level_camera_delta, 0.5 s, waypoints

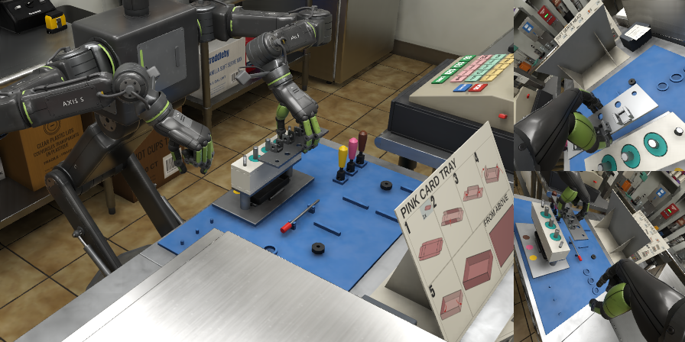R -127 689 1067, 0 100 0, 100 0 -5, 15, tips 15 26 124, 15 68 125, 6 44 74, -10 40 66, -22 39 60. L 92 728 1240, 0 100 -1, -79 0 61, 52, tips 15 -13 125, 23 -80 125, 6 -80 125, -10 -43 56, -22 -42 51. Base. Camera 908, 0 55 84, 100 0 0

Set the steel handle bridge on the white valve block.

R500499500500500500499t500500500i500500500m500500500r500501499l501500499 L436466531501500501485t503463490i498520496m500519495r500500500l500500500 B500500500
